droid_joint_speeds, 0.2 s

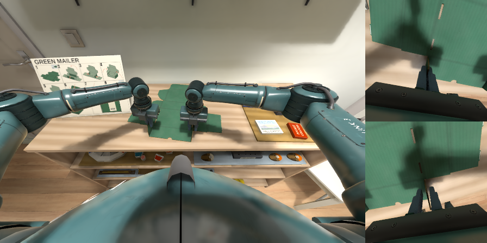R joints 79 21 -94 89 79 -83 77, 462 -52 48, 0 -2 -100, -13 -99 2, 18. L joints 78 35 -92 90 80 -81 47, 490 157 46, 0 0 -100, -16 -99 0, 2. Torso joints 439. Base. Head -1 49. Camera 107 -1 513, 65 -1 -76, -1 -100 0

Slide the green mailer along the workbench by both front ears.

[-0.01, 0.00, 0.00, 0.07, -0.02, -0.01, 0.16, 0.86, 0.00, -0.01, 0.00, 0.00, 0.00, 0.00, -0.12, 0.96, 0.000, 0.000, 0.000, 0.00, 0.00, 0.00]
